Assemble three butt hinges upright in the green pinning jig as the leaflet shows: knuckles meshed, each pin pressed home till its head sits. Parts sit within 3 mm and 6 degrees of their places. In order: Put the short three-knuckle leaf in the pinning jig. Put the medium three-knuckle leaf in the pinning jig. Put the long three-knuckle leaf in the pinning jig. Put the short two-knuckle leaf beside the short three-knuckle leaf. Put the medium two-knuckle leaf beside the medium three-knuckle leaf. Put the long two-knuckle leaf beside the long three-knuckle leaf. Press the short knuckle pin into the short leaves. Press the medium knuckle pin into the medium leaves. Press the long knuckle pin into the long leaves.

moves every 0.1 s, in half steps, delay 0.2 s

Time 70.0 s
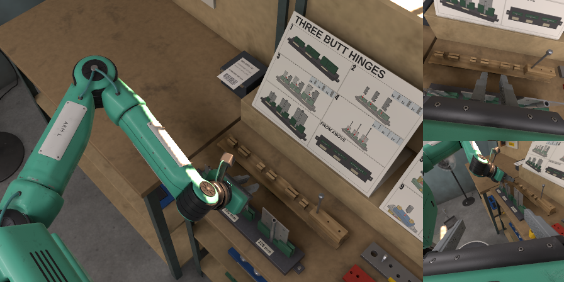C556 R529730294460538584591504542110e535787200 L515770396556563553568501426023e424714434

L588486451e591498450
L587488455e583504450
L583500472e568510455
L572516492501502498500e549518466
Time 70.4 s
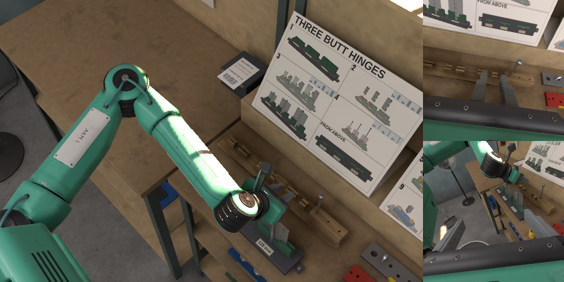C556 R529731294460538584591504542110e535787200 L536768387557563553568501427023e443713425

L549520507e525516482
L527518515
L509510510
hold
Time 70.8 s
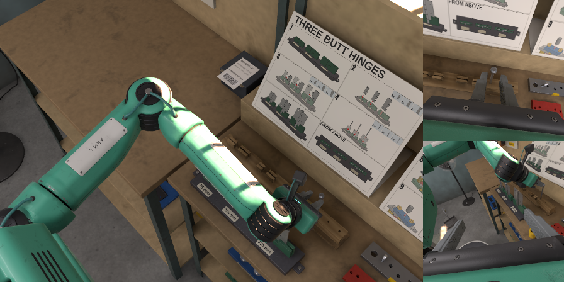C556 R530731294460538584591504542110e535787200 L551770384557562554568502426023e454716418

hold
L503506505
L510514513
L513518516
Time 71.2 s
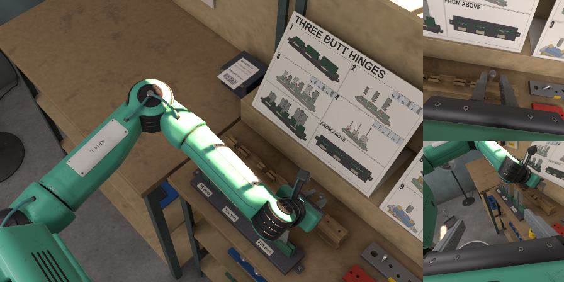C556 R529731294460538584591504542110e535787200 L553771385557562554567501426023e455717418

L511514515
L506508508
hold
hold
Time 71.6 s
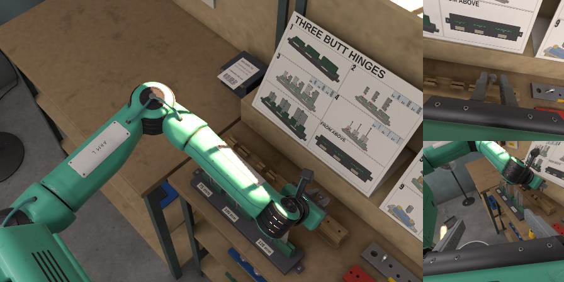C556 R530731294460538584591504542110e535787200 L556775388557562553567501426023e455719417

L497496500498500499477
hold
hold
hold
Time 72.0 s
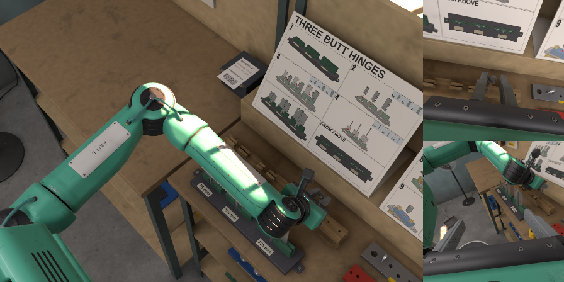C556 R529731294460538584591504542110e535787200 L556775388558562553567501426013e455719417

L496496499
L496484499
L497470500
L497450500
L496434499e500464497
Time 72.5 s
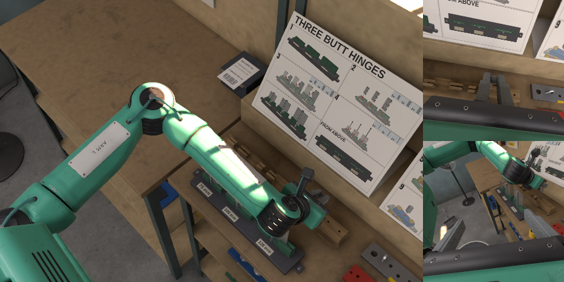C556 R530731294460538584591504542110e535787200 L556774388558562553567501426013e455719418

L485424490e497456497
L473418480e494454498
L457414470e485450503
L443412466
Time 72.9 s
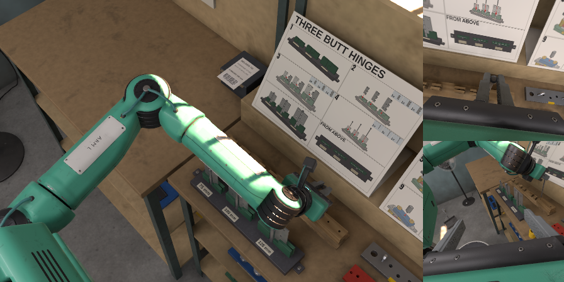C556 R530731294460538584591504542110e534787200 L555762388558562553567501426013e454711418

L425420471499498502500
L413434477
L411456473499500502500
L419476466499500502500
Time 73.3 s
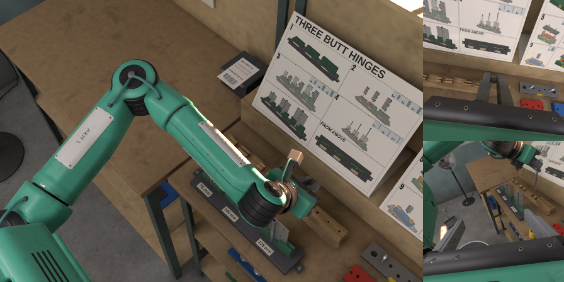C556 R529731294460537584591504542110e535787201 L544744381557562553568500426013e449701419

L440494466e494488501
L462502471e504492495
L480504483e504496495
Le501500498
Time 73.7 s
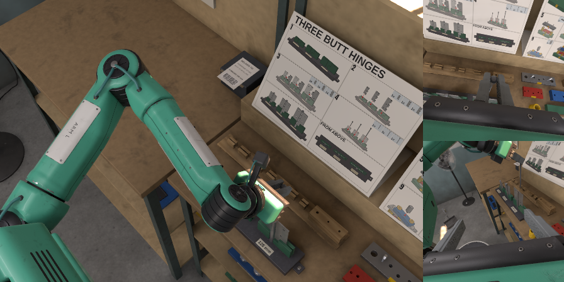C556 R529730294460538584591504542110e535787200 L528738374557563552568500426013e444696422

hold
L496498502
L497500500
L497508500
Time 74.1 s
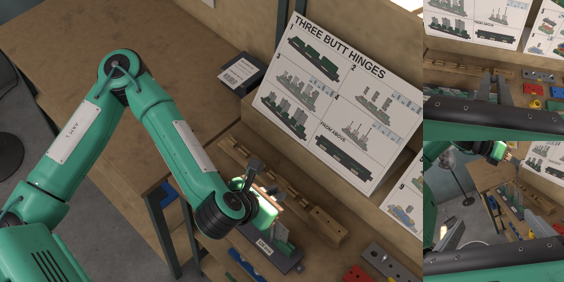C556 R530730294460538584591504542110e535787200 L526738372557564553568501427013e444696421

L497516500
L497518500
L497518500
L496528499
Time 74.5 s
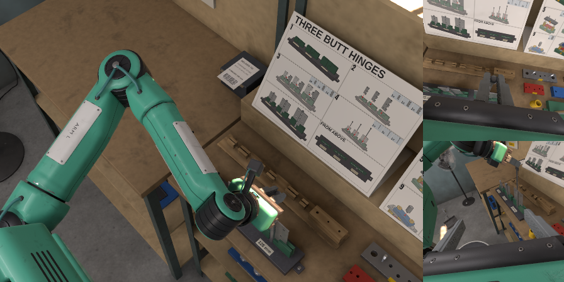C556 R529731294460538584591504542110e535787200 L526741372556564553568501427013e444697421

L496538499
L497546500
L499548502
L497550500
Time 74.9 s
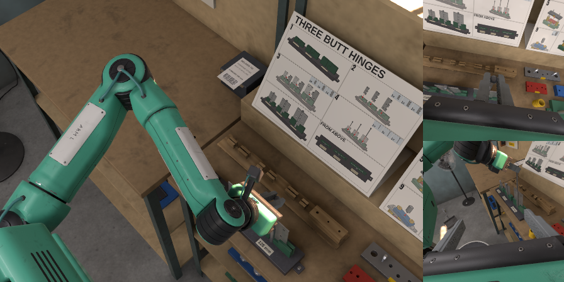C556 R529731294460538584591504542110e535787200 L526747372557564553568501426013e445701421

L497550500e508526499
L497552500
L497556500
L496562502
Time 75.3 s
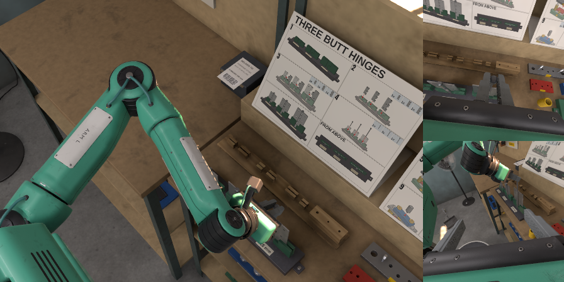C556 R529730294460538584591504542110e535787200 L526757372557563553568500426013e447706422

L497562503
L497552500
L497540500
L497532500e503512500
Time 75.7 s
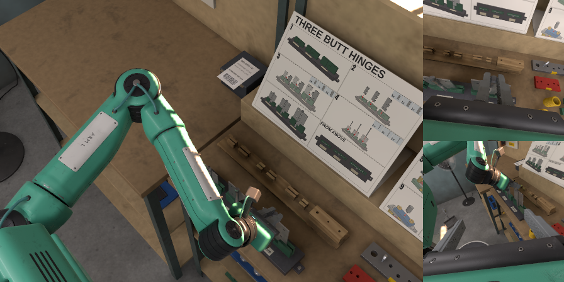C556 R529731294460538584591504542110e535787201 L526767372558562553568500426013e449713422

L497528500
L497518500
hold
L497506500
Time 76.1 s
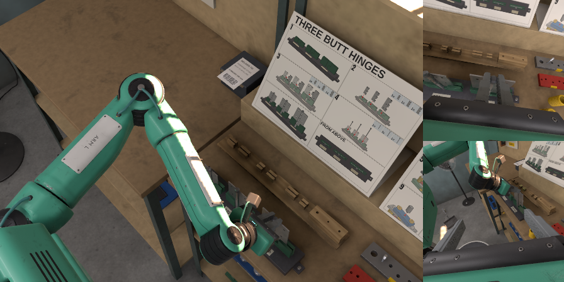C556 R529730294460538584591504542110e535787201 L526773372558562553568500426013e450715421

L497498500
L497492500
L497488500
L497488500
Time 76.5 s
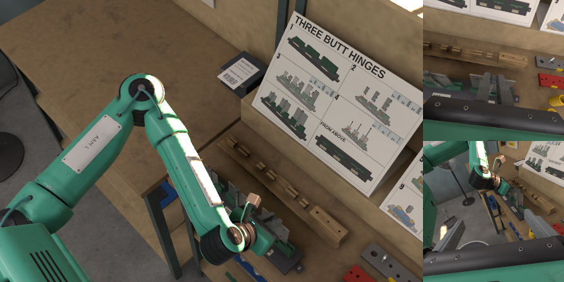C556 R530731294460538584591504542110e534787201 L526773372557563553568501426013e449716421

hold
hold
hold
L497502500
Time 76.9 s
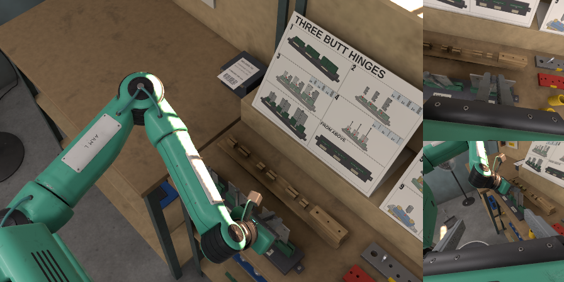C556 R529730294460538584591504542110e535787200 L526772372557564552568501426013e449715422

L497506500
hold
L496500499501500498511
hold
hold
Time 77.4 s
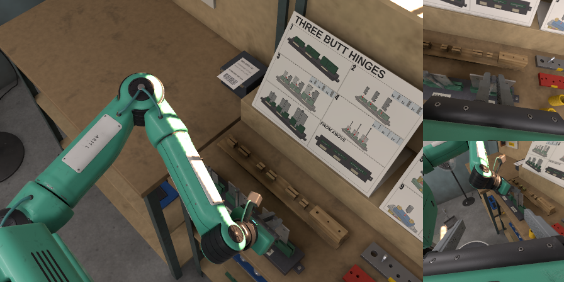C556 R529731294460538584591504542110e535787200 L526773372557564552568500426013e449716422

hold
L497496500
L497480500
L497460500
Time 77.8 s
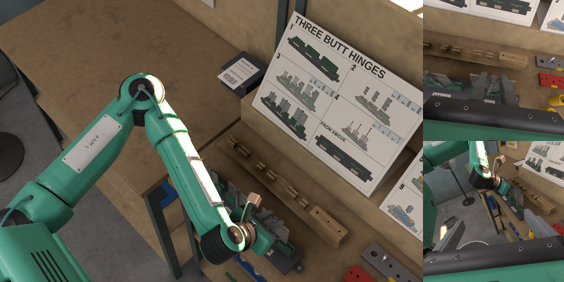C556 R529731294460538584591504542110e534787200 L526773372557563553568501426024e449716421

L495442503e488466505
L490432509e480460509
L474434528e458460520
L458444548499500502540e433468533
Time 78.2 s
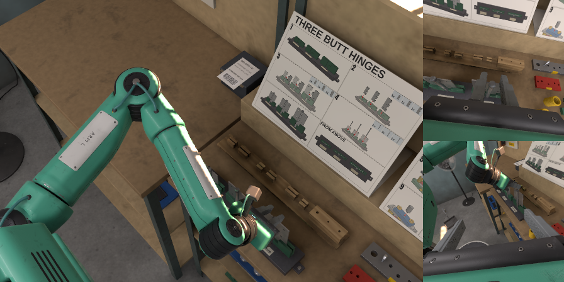C556 R530731294460538584591504542110e534787200 L526764373557563553568500426024e448711422

L448454563499500502540e413474542
L441462571500500500540
L444468568500500500522
L451470558
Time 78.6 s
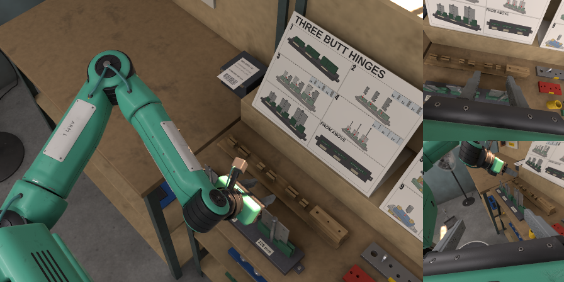C556 R529731294460538584591504542110e535787200 L517753383556564552568501426058e435704428

L463478545
L474486528e457490508
L487492513e483494502
L495496503
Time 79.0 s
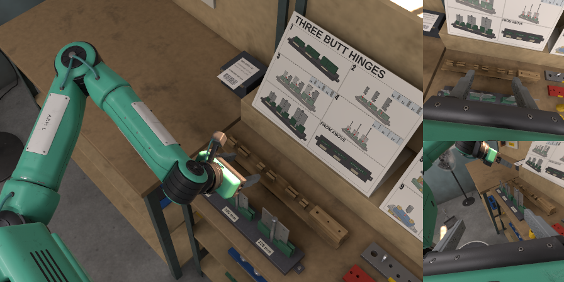C556 R529730294460538584591504542110e535787200 L508747395556564552567500426070e416703435

hold
hold
hold
hold
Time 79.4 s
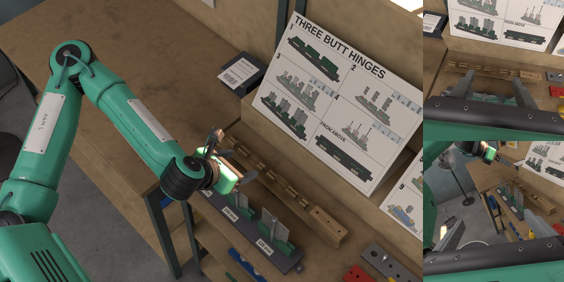C556 R529731294460538584591504542110e534787200 L507747396556564552568501426070e413702435

hold
L498500499
hold
L498498499
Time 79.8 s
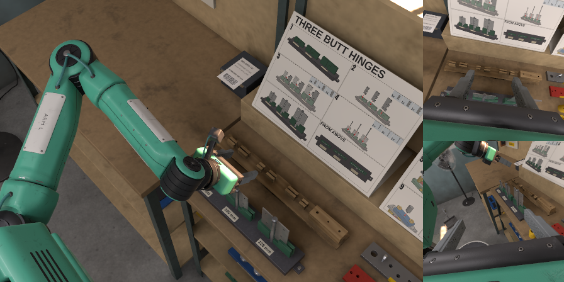C556 R529731294460538584591504542110e534787200 L507747396556564552568501426070e413702435

hold
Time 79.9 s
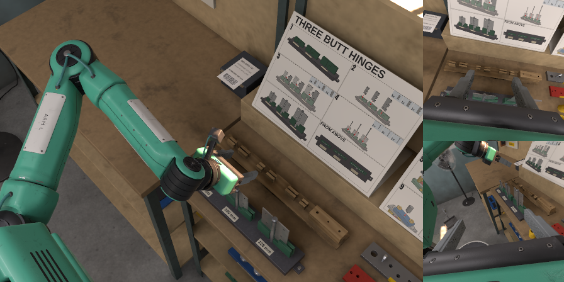C556 R529731294460538584591504542110e534787200 L507747396556564552568501426070e414702435

hold
hold
hold
hold
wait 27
done
